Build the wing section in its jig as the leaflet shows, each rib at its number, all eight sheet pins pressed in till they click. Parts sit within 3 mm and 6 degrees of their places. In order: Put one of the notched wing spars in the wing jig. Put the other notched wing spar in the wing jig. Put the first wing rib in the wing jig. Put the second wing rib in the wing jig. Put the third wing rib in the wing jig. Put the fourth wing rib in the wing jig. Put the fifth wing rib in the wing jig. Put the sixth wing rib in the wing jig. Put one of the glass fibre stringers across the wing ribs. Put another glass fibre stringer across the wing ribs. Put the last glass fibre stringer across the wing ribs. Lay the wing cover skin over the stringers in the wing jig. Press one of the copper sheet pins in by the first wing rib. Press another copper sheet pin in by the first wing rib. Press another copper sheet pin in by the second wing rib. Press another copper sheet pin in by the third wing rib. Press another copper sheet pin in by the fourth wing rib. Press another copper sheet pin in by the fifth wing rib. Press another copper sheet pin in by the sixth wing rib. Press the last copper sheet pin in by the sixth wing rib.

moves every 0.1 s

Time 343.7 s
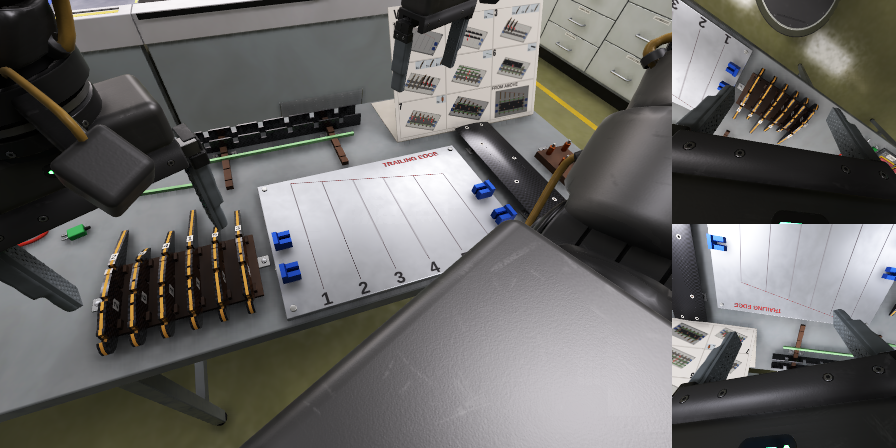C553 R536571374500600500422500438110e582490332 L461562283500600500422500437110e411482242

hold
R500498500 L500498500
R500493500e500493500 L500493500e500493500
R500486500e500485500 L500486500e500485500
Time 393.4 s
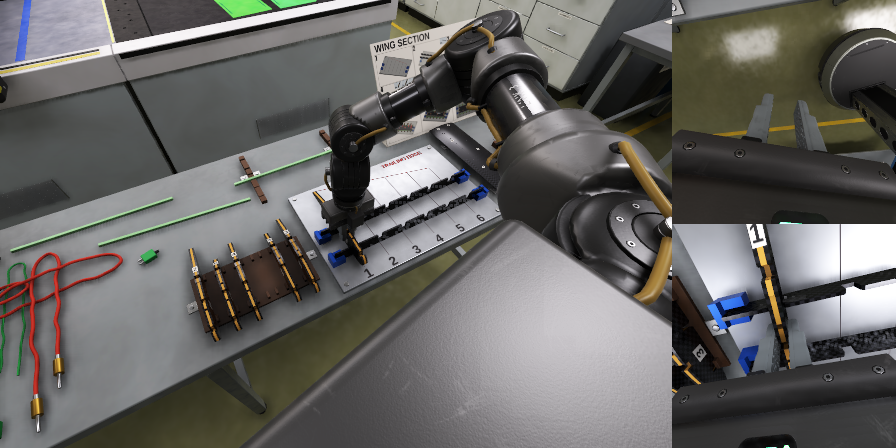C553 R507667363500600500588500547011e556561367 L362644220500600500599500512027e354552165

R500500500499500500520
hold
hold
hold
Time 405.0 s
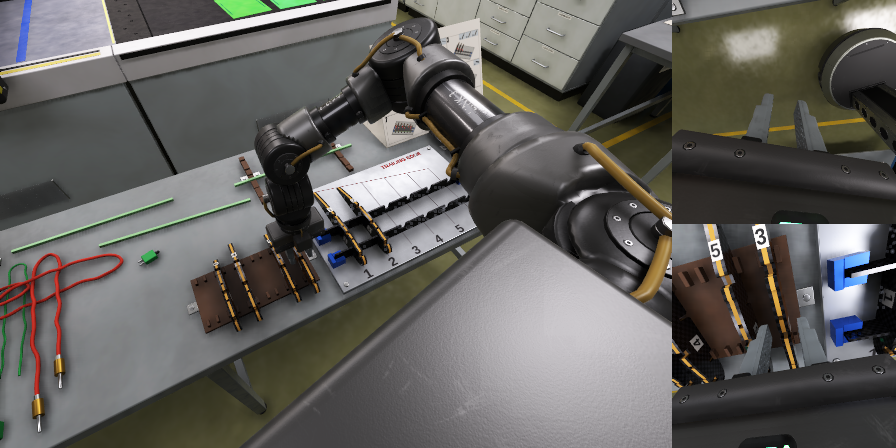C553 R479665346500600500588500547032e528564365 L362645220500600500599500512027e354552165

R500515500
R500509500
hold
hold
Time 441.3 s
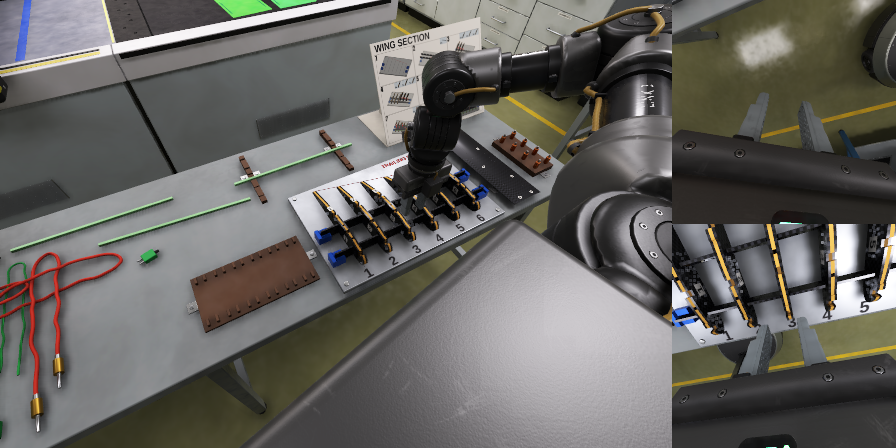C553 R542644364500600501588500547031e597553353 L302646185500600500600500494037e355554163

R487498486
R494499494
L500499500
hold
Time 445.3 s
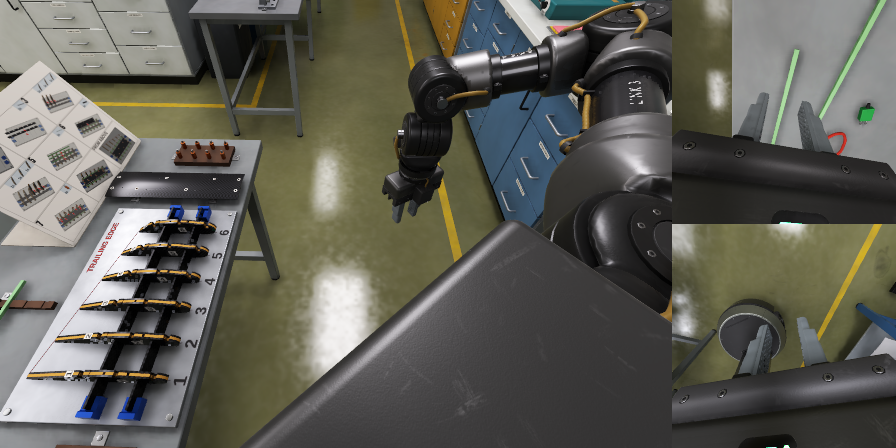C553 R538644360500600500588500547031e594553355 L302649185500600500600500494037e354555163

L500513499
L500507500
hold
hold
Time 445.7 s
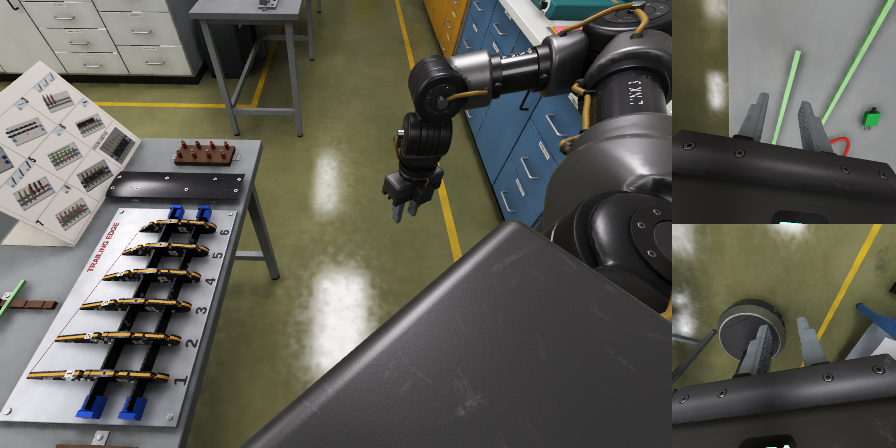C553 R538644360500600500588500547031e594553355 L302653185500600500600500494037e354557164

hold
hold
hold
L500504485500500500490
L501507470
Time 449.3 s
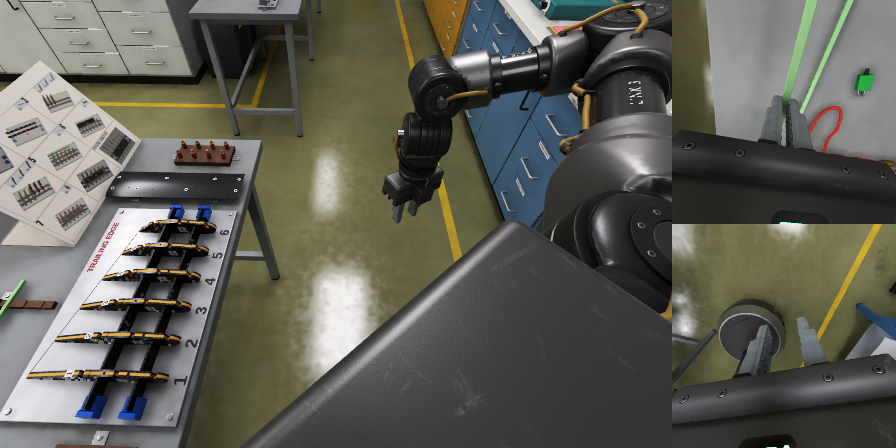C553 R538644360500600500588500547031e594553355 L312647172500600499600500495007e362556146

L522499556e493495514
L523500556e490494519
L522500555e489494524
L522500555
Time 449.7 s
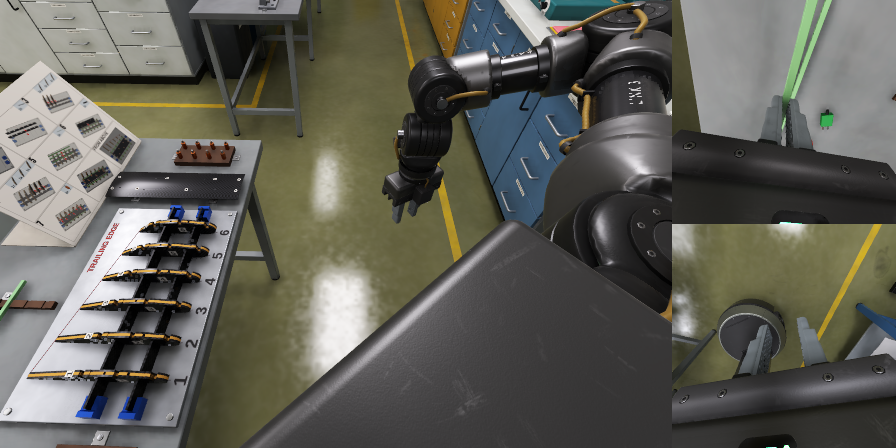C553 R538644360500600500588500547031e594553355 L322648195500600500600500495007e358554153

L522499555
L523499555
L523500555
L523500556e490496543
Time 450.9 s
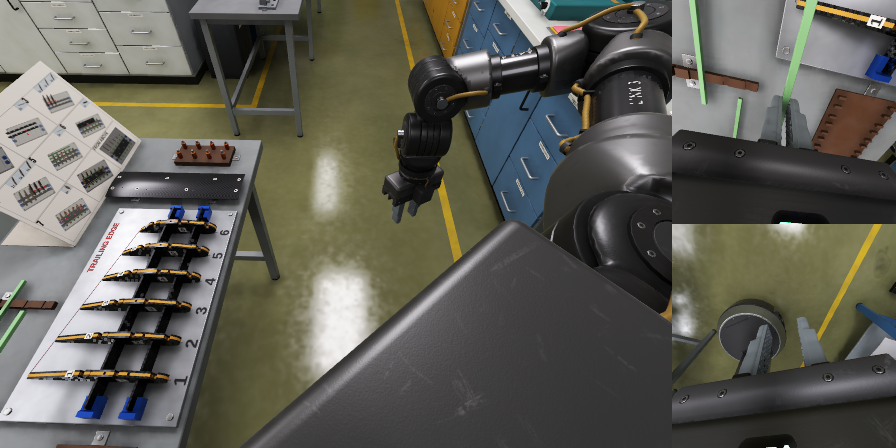C553 R538644360500600500588500547031e594553355 L355647261500600500600500496007e352552207

L538500544
L539500543
L540499542
L541499542
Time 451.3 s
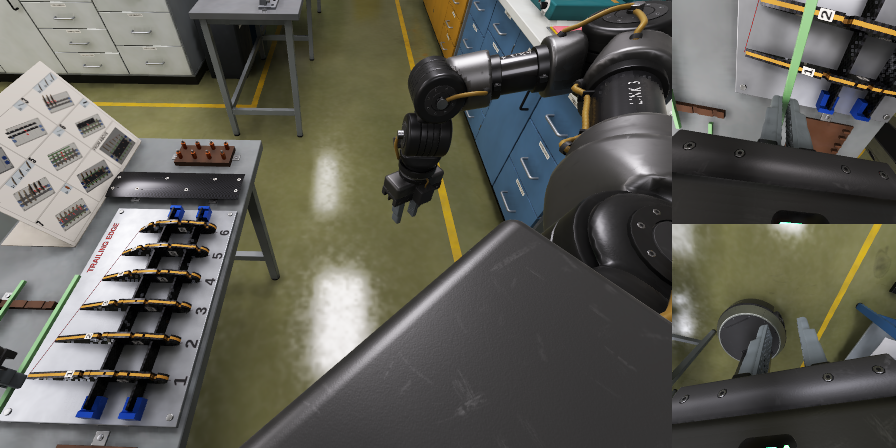C553 R538644360500600500588500547031e594553355 L371647280500600500600500496007e357554226

Re499500500 L542500542e522499547
L543500542501500499500e526492547
L542499542e529492546
L541498542
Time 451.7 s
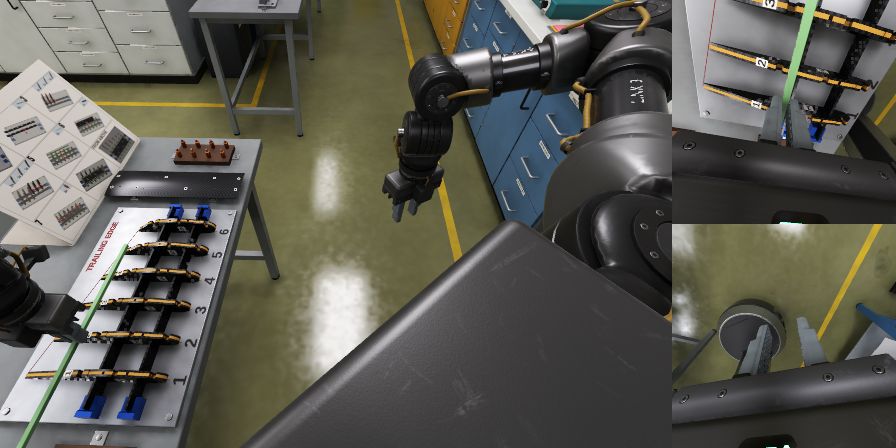C553 R538644360500600500588500547031e594553355 L389647297500600500600500496007e368552246

L541500541
L542501541
L541500542500499501500
L541502541
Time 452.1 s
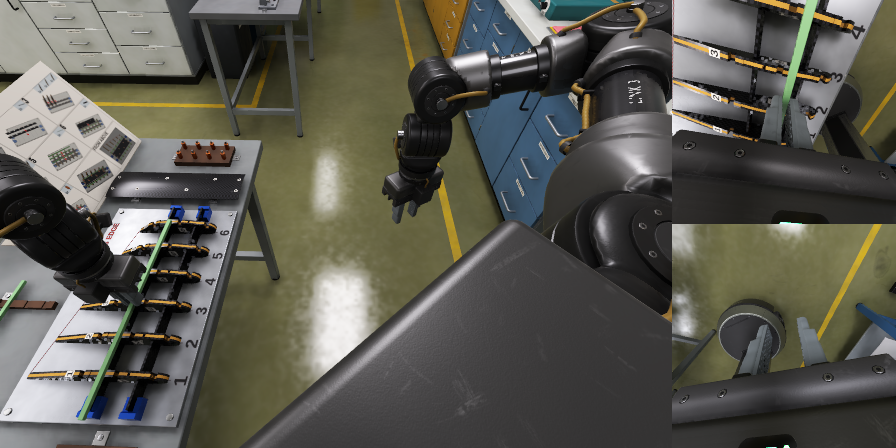C553 R538644360500600500588500547031e594553355 L406648315500600500600500496007e384554264

L535512534
L526522526501500500500
L515529516
L505529506
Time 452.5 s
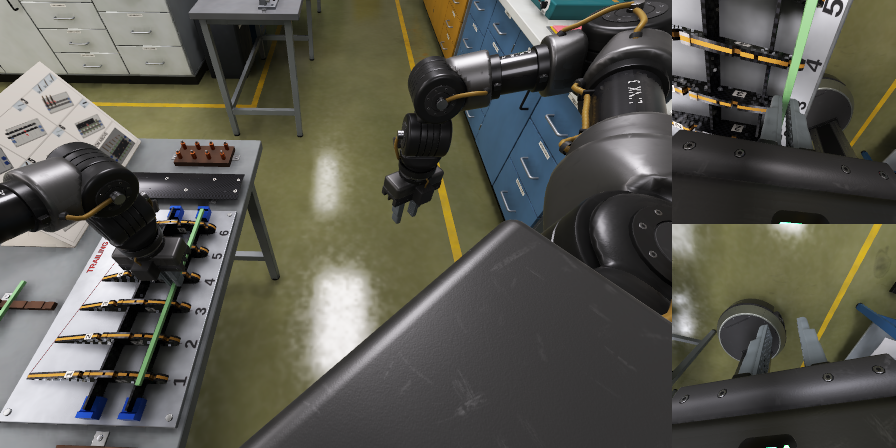C553 R538644360500600500588500547031e593553355 L418655326500600500600500497007e398561274

L500520501
hold
hold
hold
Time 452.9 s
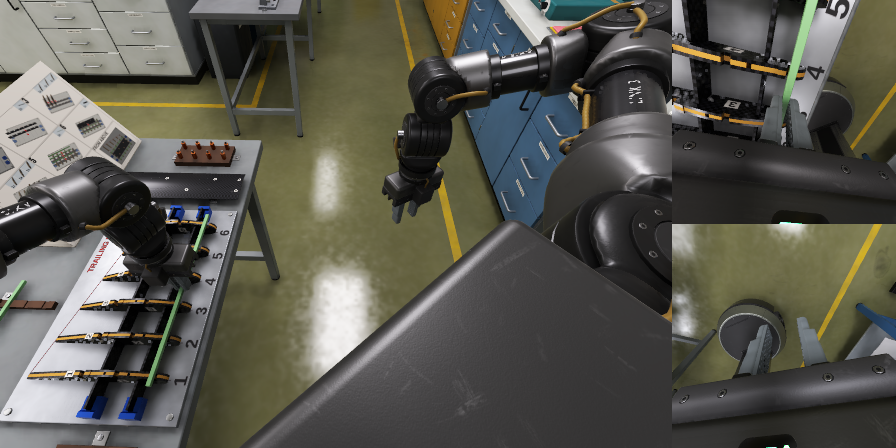C553 R538644360500600500588500547031e594553355 L418661326500600500600500497007e400565274

hold
L500502499
L500504499
L499504500
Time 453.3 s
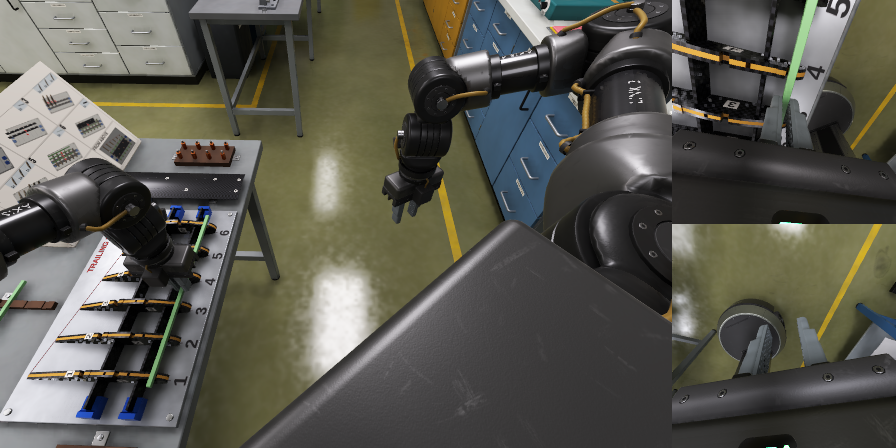C553 R538644360500600500588500547031e594553355 L418661326500600500600500497007e400565274

L499502500
L498501500
hold
L498500500
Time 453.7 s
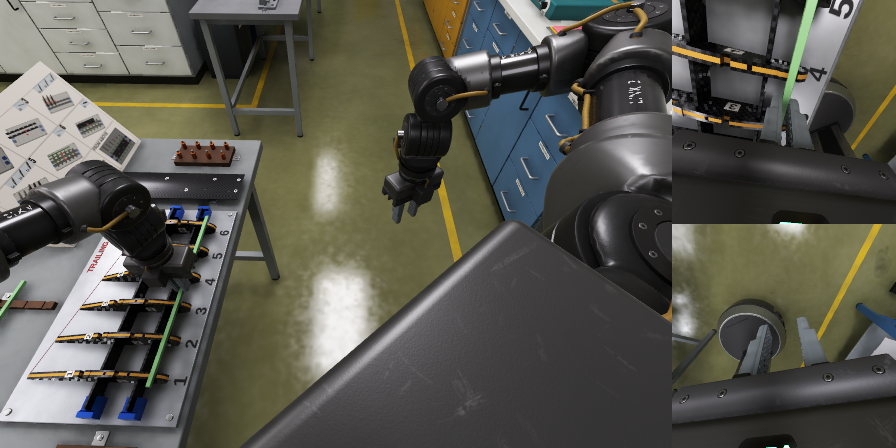C553 R538644360500600500588500547031e594553355 L418662326500600500600500497007e400566274

L499501499
L499502499
L500504500
L501504500
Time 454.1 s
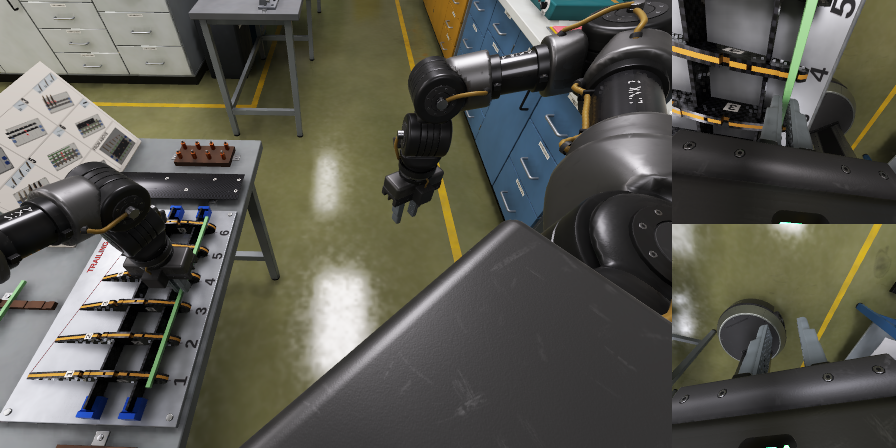C553 R538644360500600500588500547031e594553355 L418663326500600500600500497007e400566274

L501505500
L500505500
L500504500
hold
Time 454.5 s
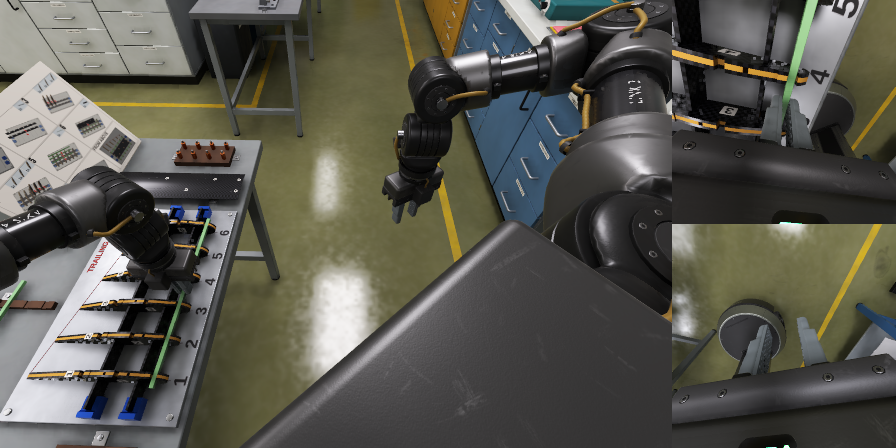C553 R538644360500600500588500547031e594553355 L418665326500600500600500497007e401568274

hold
hold
L500500500500500500519
hold
hold
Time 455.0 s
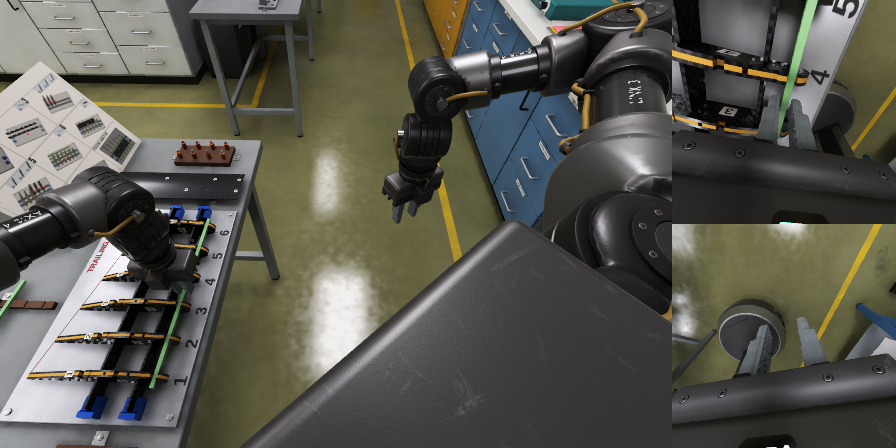C553 R538644360500600500588500547031e594553355 L418665326500600500600500497020e401568275

hold
hold
hold
L500490499
L499473499
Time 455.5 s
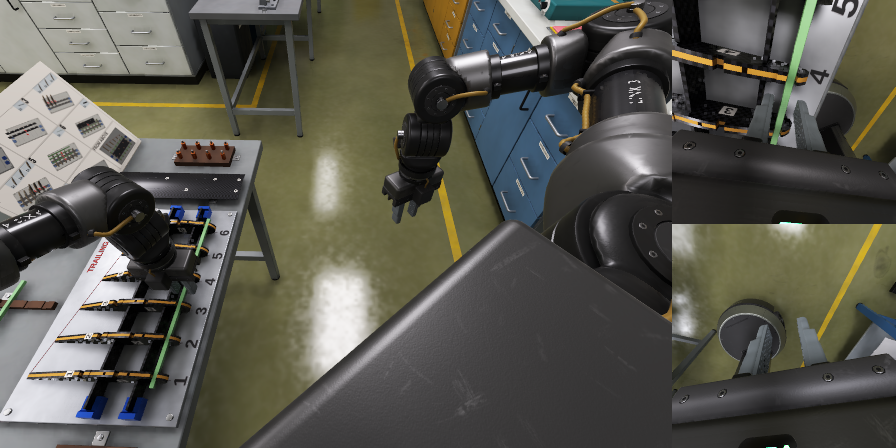C553 R538644360500600500588500547031e594553355 L418664326500600500600500497026e401567274

L492464492
L480469478500501500500
L468480466500501500510
L461491459
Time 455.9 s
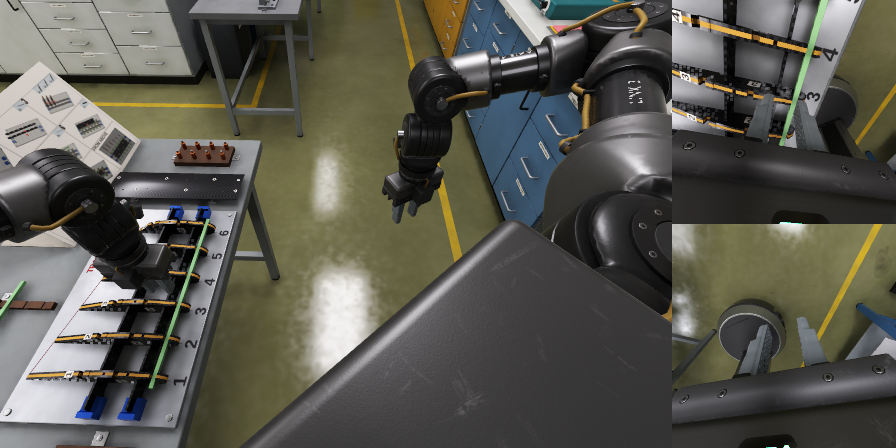C553 R538645360500600500588500547031e593553355 L410652319499600501600501496026e388558267

L459498457499501499500e458491463
L460501456
L460500457
L460500457500501500500
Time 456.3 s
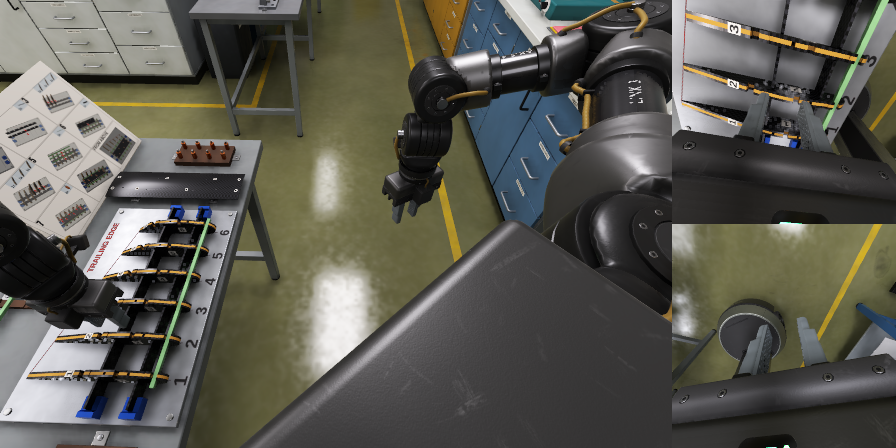C553 R538644360500600500588500547031e594553355 L394651301500600500600500495036e371555251

L460500457
L459500456
L459500457499501500500
L460500457
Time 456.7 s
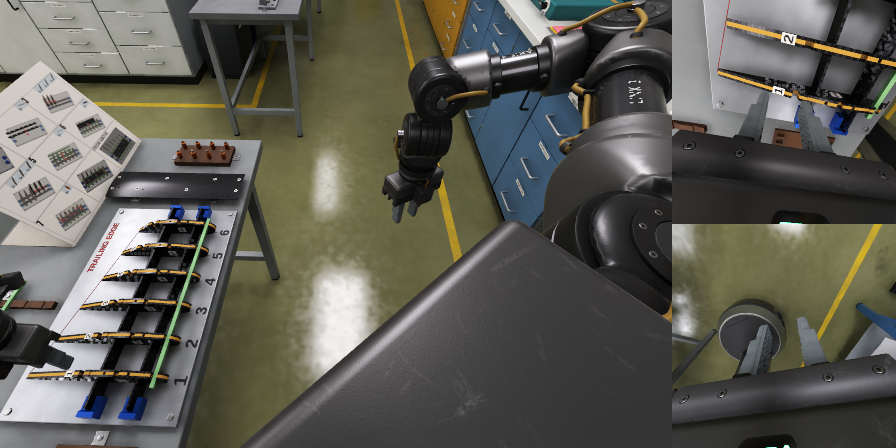C553 R538644360500600500588500547031e594553355 L377651283500600500600500493036e359554232

L461500458500501500500e483494455
L460500457500501500500
L461500457
L460500457
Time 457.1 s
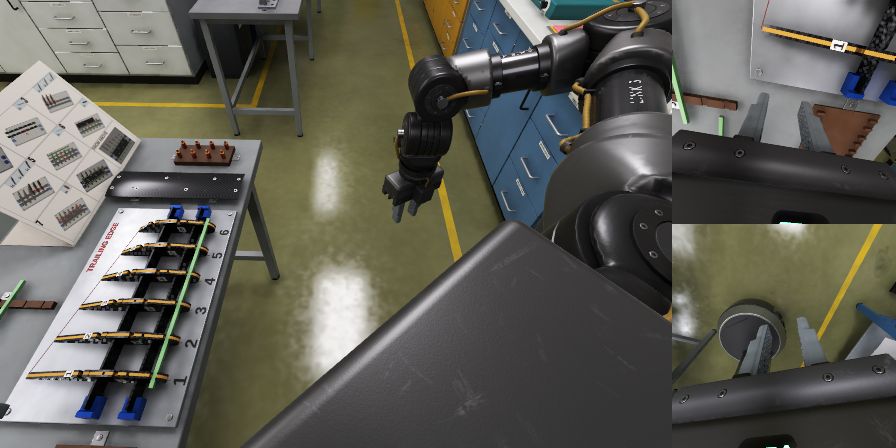C553 R538644360500600500588500547031e594553355 L360651265500600500600500492036e352552213

L460500458500501500500
L459500457
L460500458
L460500457500501500500e499495465
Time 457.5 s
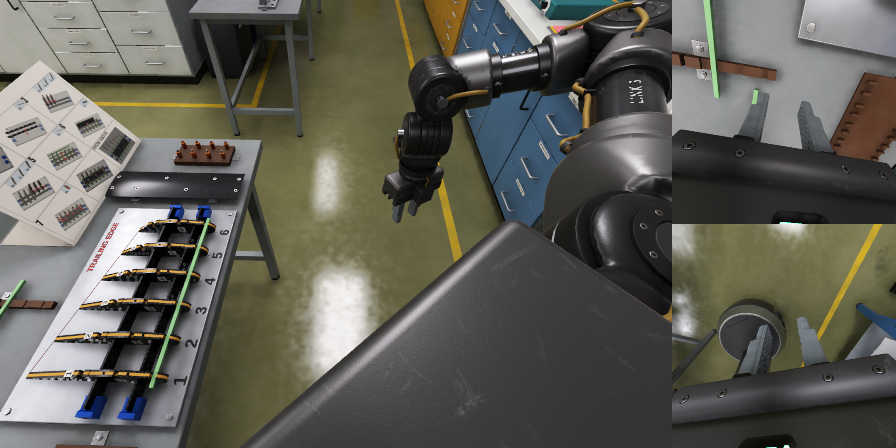C553 R538644360500600500588500547031e594553355 L343651248501600500600499491036e350552195

L464501461e501497474
L470504468
L480506479
L491503491
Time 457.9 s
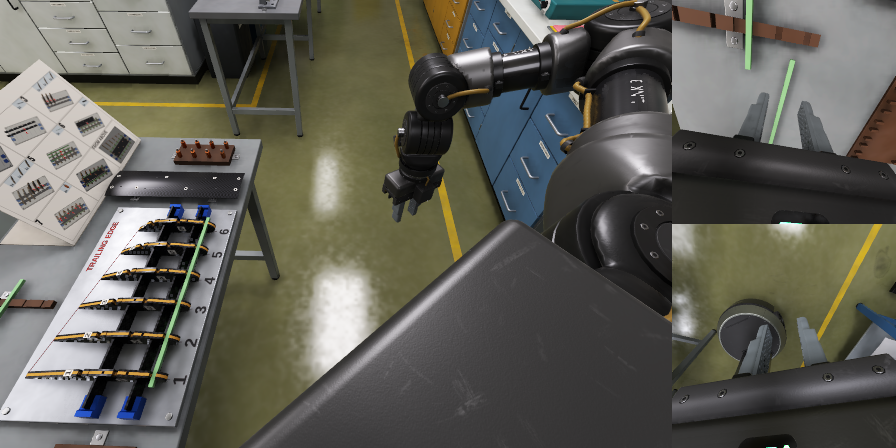C553 R538643360500600500588500547031e594553355 L330652235501600501599499490036e350551186

L498501498499500501500
hold
hold
L499503485500500500490
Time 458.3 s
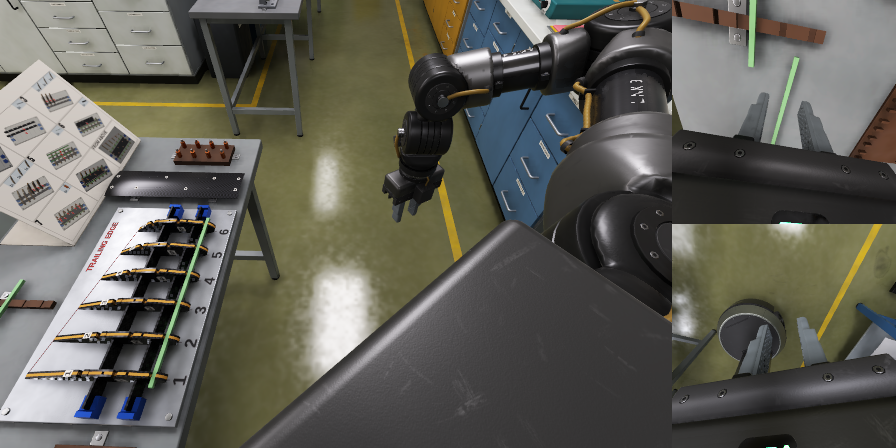C553 R538643360500600500588500547031e594553355 L330652234500600500599500490036e350551186

L499506468
L498509454e505511459
L498510448500501500500
L498511445500501500500
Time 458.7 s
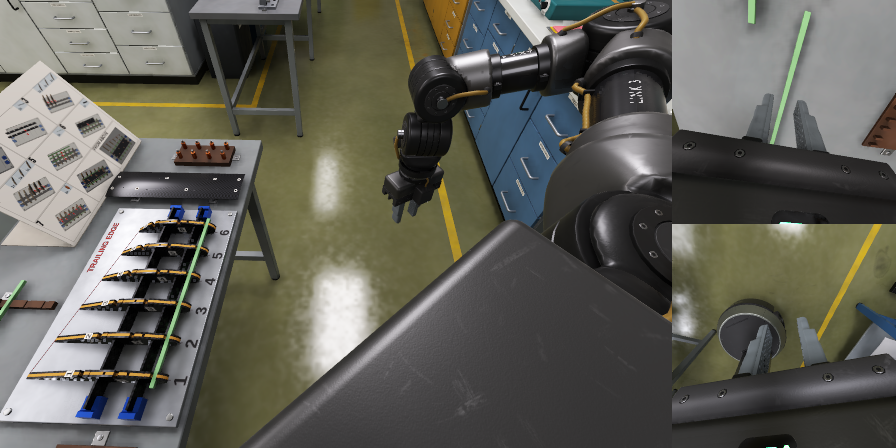C553 R538644360500600500588500547031e594553355 L329656218500600500599500489026e352555171

L499512447
L499516454
L499522461
L499525477
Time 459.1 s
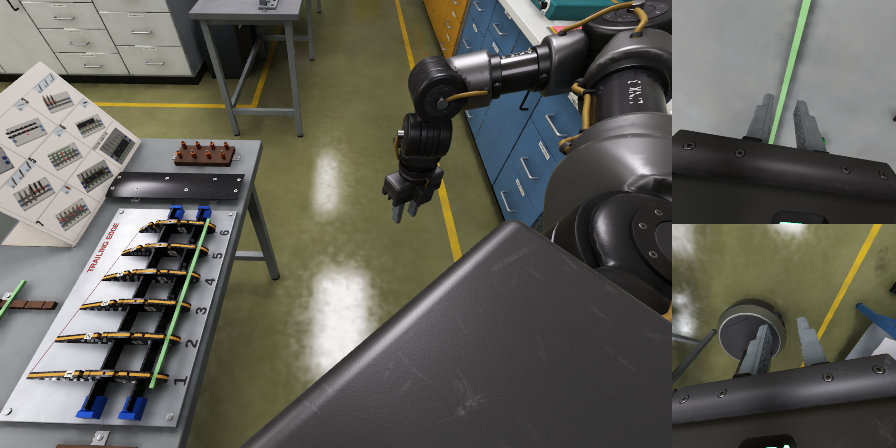C553 R538644360500600500588500547031e594553355 L328663198500600500599500489026e356558157

L499525492
L500523500
L500519501
L500511501
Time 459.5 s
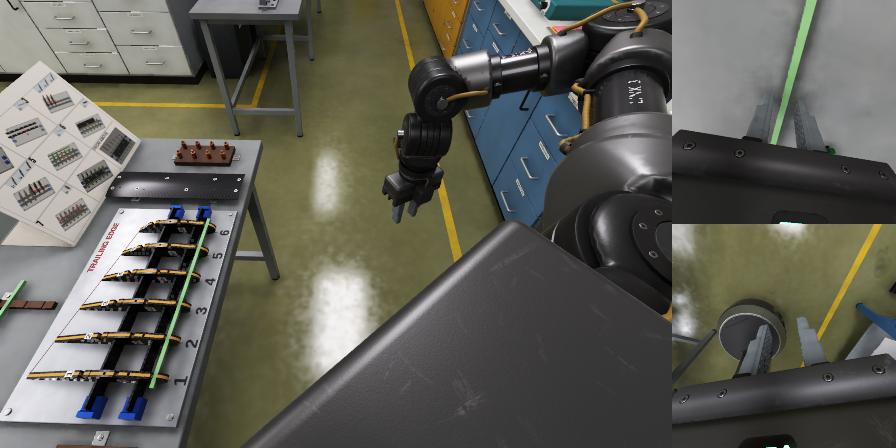C553 R538644360500600500588500547031e594553355 L328673195500600500599500489026e356562160

L500503500
hold
L500499500500500500474
hold
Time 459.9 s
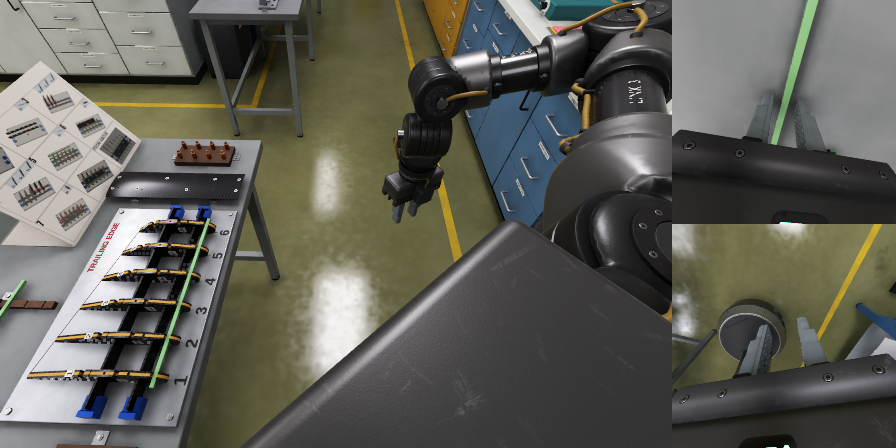C553 R538644360500600500588500547031e594553355 L328674196500600500599500489022e356562160

L500500501
hold
hold
hold
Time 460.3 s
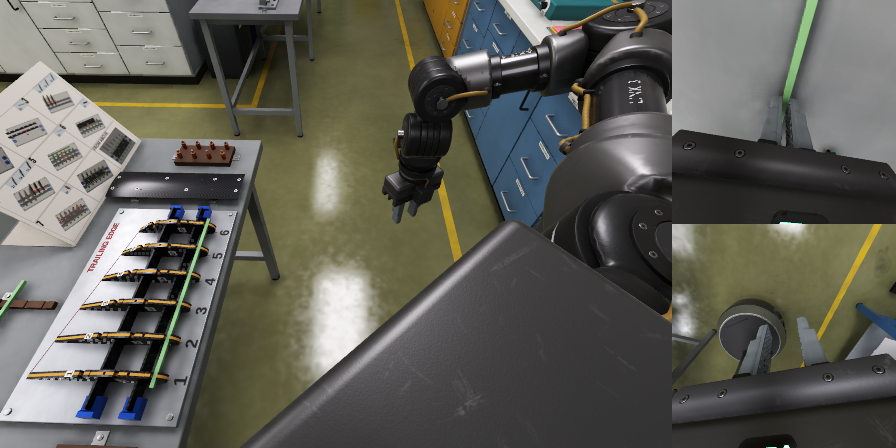C553 R538644360500600500588500547031e594553355 L328674196500600500599500489007e356562160

L500484500
L501468500
L502455503
L505453509500499500500
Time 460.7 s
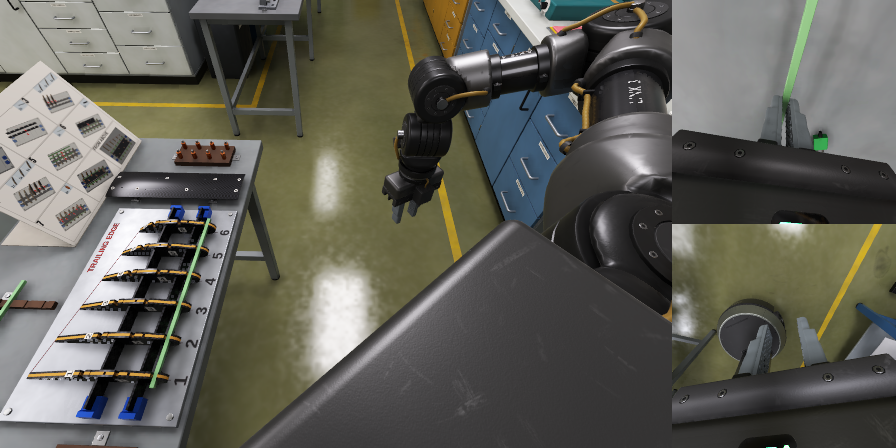C553 R538644360500600500588500547031e594553355 L328660197500600500599500489007e357558155

L512464524500496500500
L519480538500493500500
L523489547499492499500
L524493549500491499500
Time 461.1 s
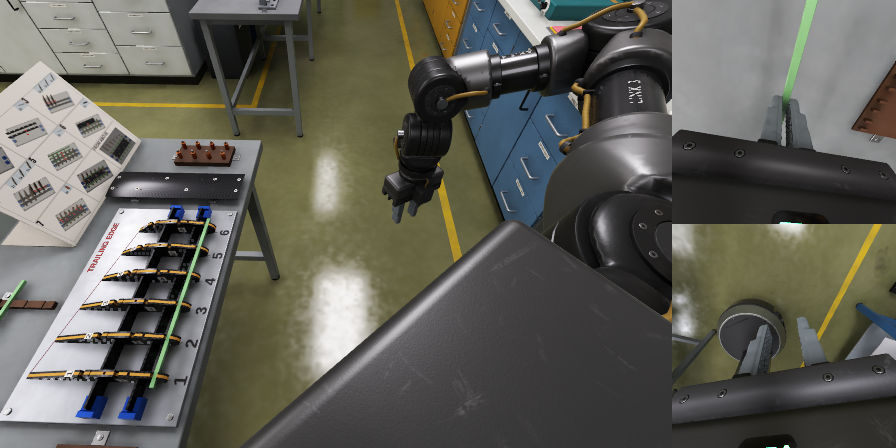C553 R538644360500600500588500547031e594553355 L336651212500600500600500499007e356555160

L524494549500491500500
L525494548500492500500
L525494548500492500500
L524494548500492499500e492495543
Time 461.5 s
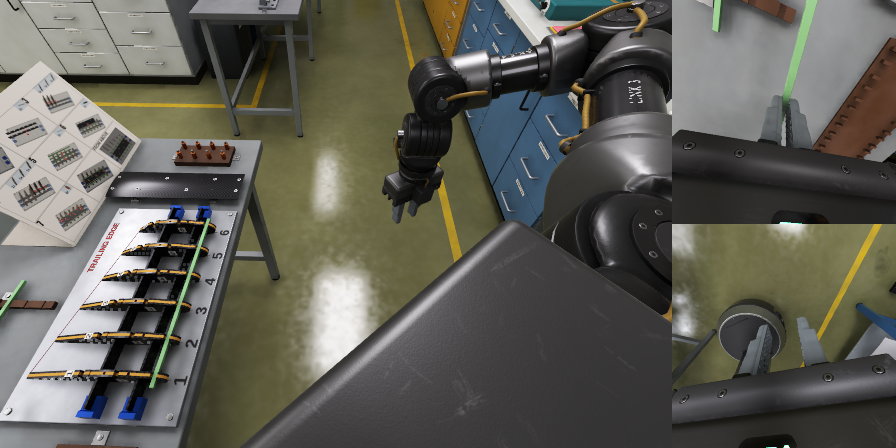C553 R538644360500600500588500547031e594553355 L346649232500600500599500511007e351555176

L524494549500492499500
L524494549500492500500
L524494548501491500500
L524494547501491500500
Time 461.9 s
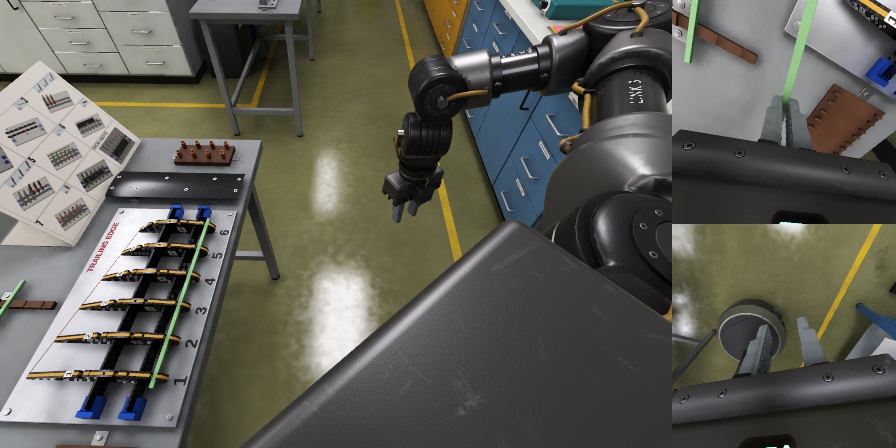C553 R538644360500600500588500547031e594553355 L357646253500600500597500524007e350554195

L524494547500492500500
L524494547500492500500e507494549
L521495542500493500500e509488545
L517495535500494500500e510489538
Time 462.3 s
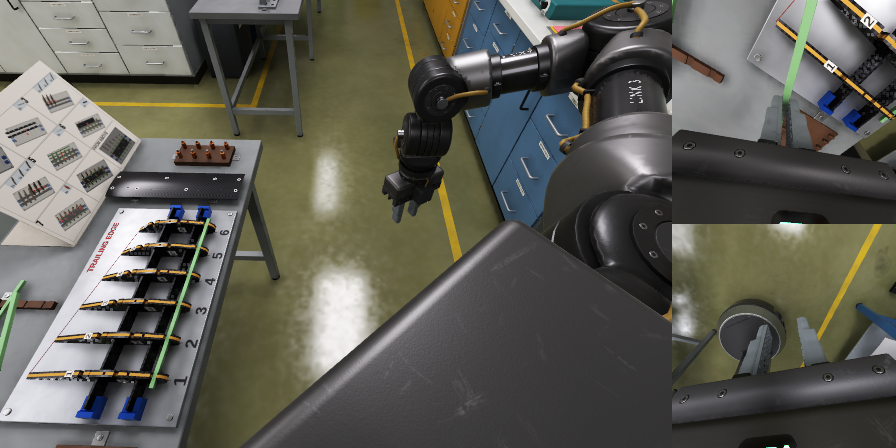C553 R538644360500600500588500547031e594553355 L366645271500600500594500534007e353551215

L512496523501496500500
L506498511501498500500
L502499504
hold
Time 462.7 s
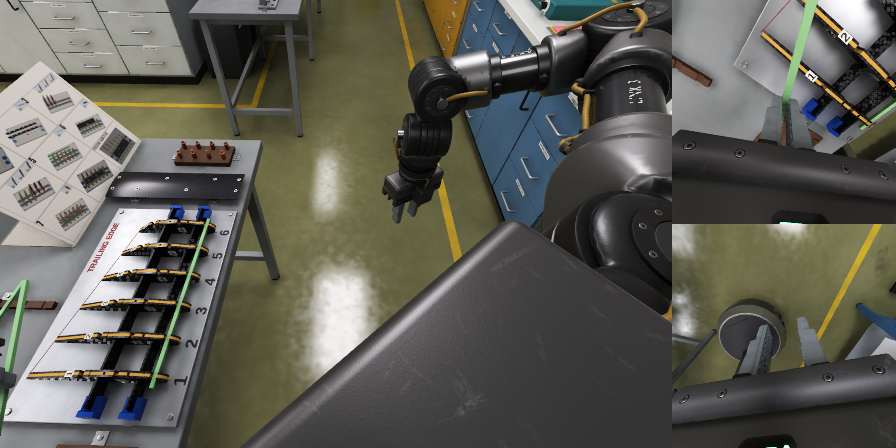C553 R538644360500600500588500547031e594553355 L369644276500600500593500537007e355550222

hold
hold
B500500499
B500500491
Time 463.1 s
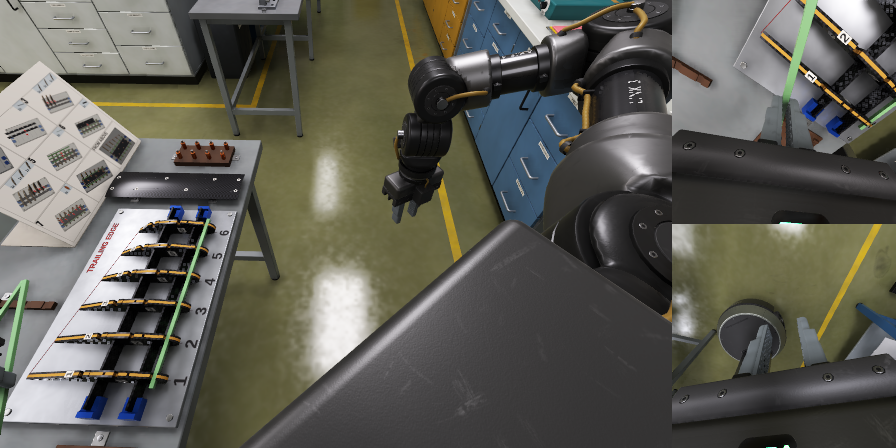C553 R538644360500600500588500547031e593553355 L369644276500600500593500537007e355550221

B500500477
R501500500 B500500460
L502499502 B500500447
R503501501 B500500436
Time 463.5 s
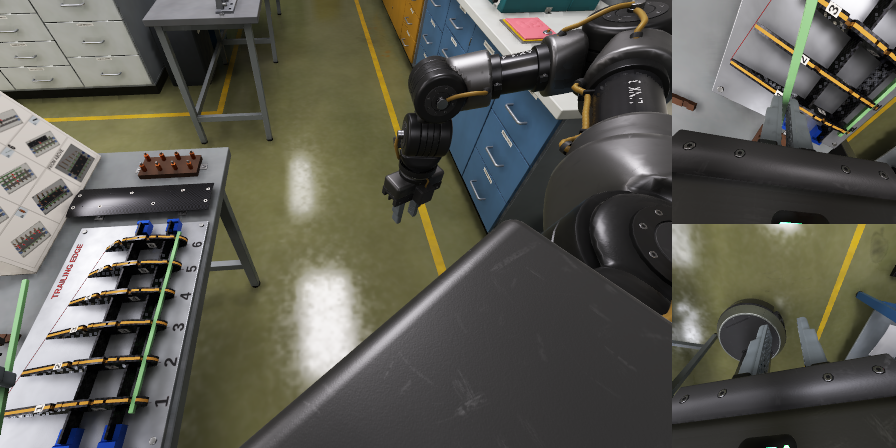C553 R538644360500600500588500547031e591553357 L369644276500600500593499537007e356550218

R503500500 B500500431
L501500500 B500500430
B500500434
B500500441
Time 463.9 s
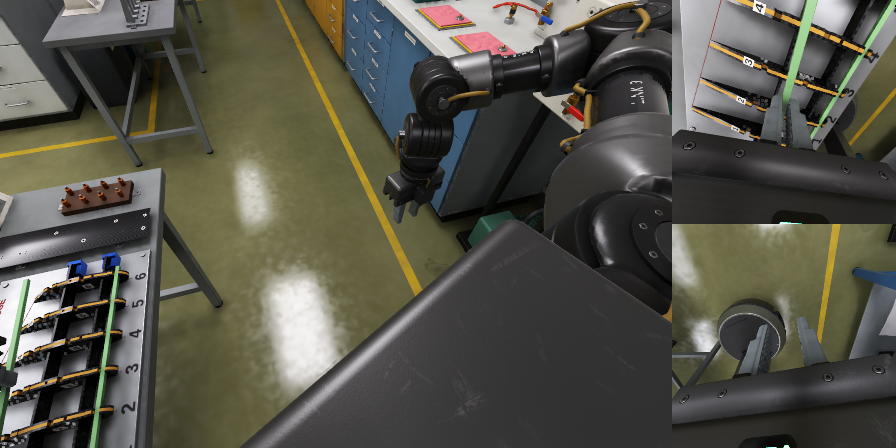C553 R539644360500600500588500547031e591553356 L369644276500600500593500537007e355550219

B500500452
R499500500 L499500499 B500500467
B500500483
R498499499 L498500498
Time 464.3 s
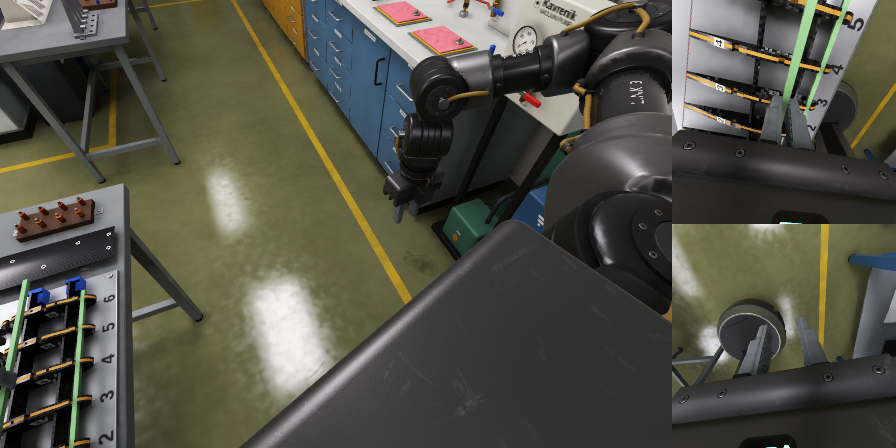C553 R538644360500600500588501547031e594553354 L369644276500600500593500537007e355550222

R497499499 L498500497
hold
hold
hold
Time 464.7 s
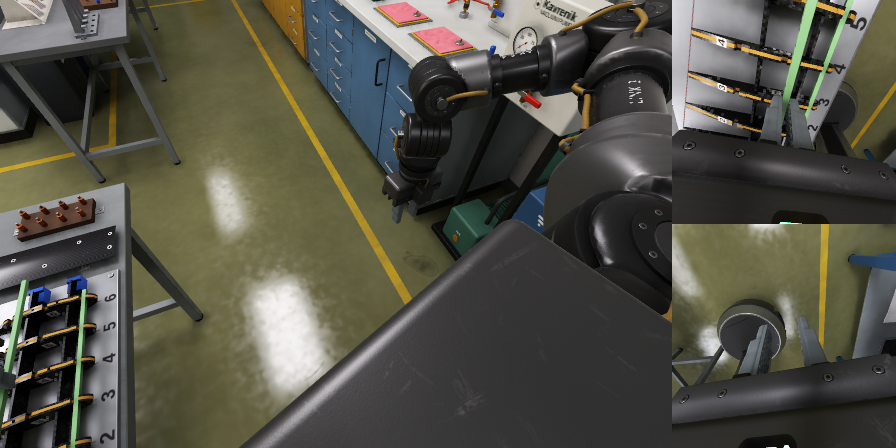C553 R538644360500600500588500547031e594553355 L369644276500600500593500537007e355550222

hold
hold
hold
L498506499498500505500
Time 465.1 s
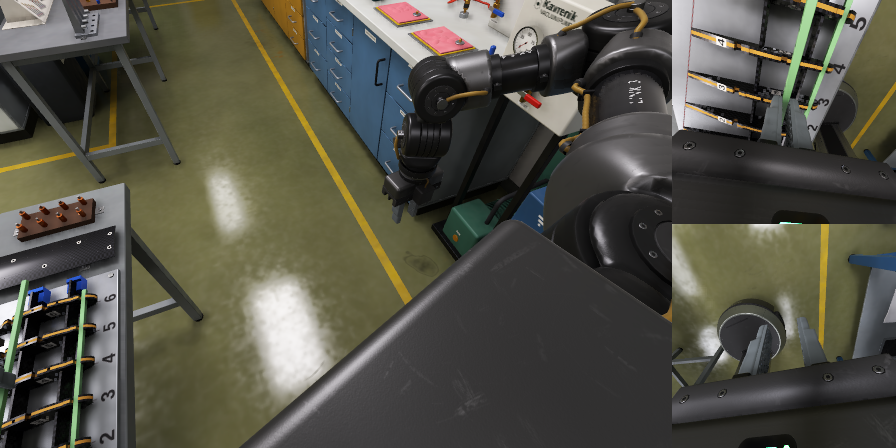C553 R538644360500600500588500547031e594553355 L368644276500600500593500537007e355550222

L498513499496500511500
L498518499493500515500e513503533
L497521499493500516500e516501537
L496524500494500514500e515507533
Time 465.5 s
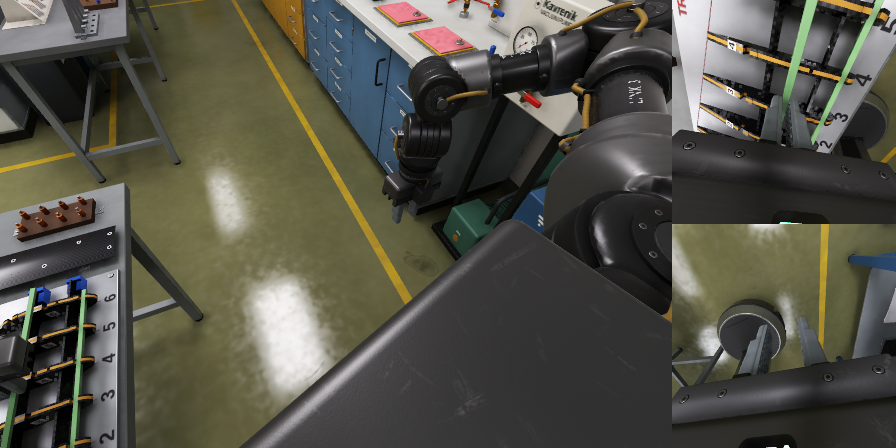C553 R538644360500600500588500547031e594553355 L367652275479597491590523536007e360552233

L497524499496500509500e512514524
L498517499498500505500
L499507499
hold
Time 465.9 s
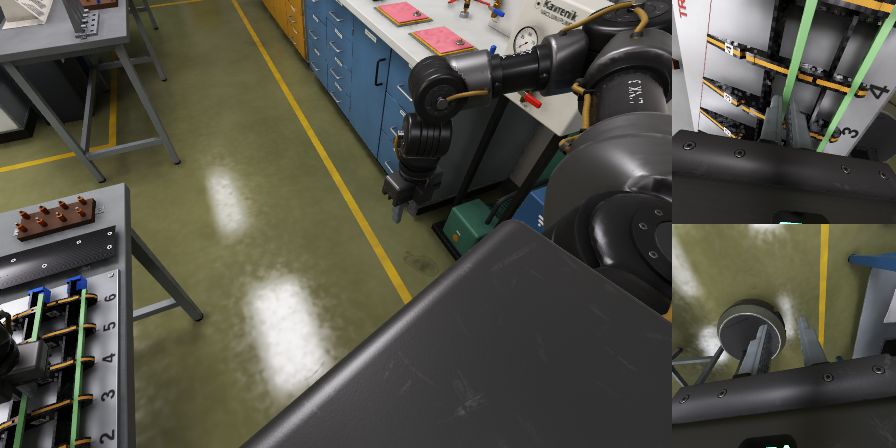C553 R538644360500600500588500547031e594553355 L367658275473596489589529535007e364556240

hold
hold
hold
L500502500
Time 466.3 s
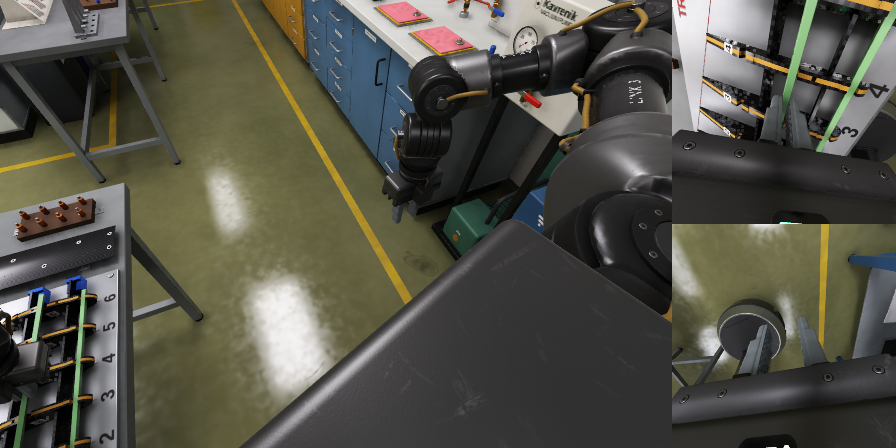C553 R538644360500600500588500547031e594553355 L367658275473596489589529535007e363556240

L500505501
L500505501
hold
L501501501500500499500
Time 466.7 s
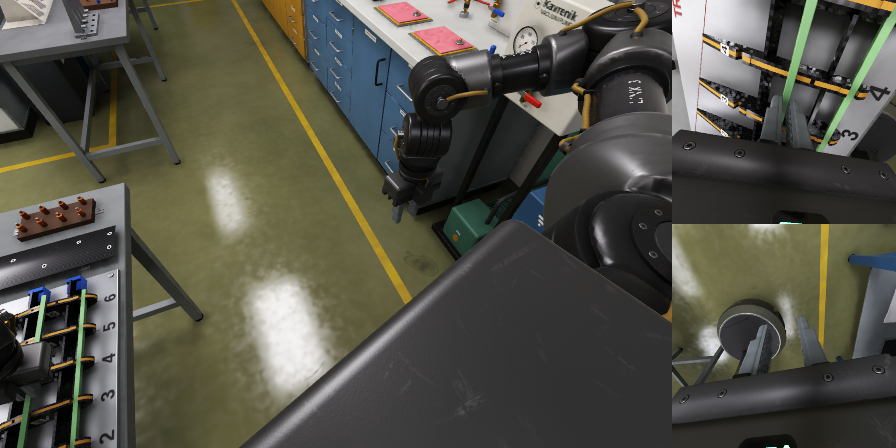C553 R538644360500600500588500547031e594553355 L367660275473596489589529535007e364557240

L502501501501500497500
L502500500504500491500
L502500500506500486500
L501501500507500483500
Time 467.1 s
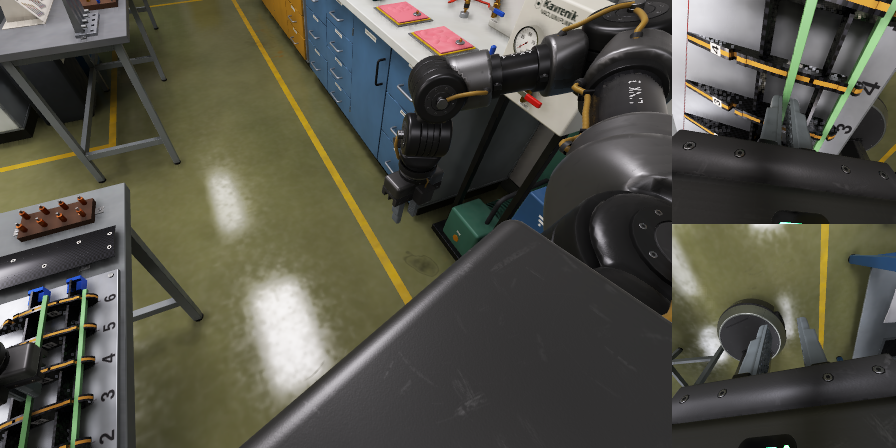C553 R538644360500600500588500547031e594553355 L367660276487599494592514536007e360557234

L501501500507500483500
L501501500505500489500
L500501500
L500502500
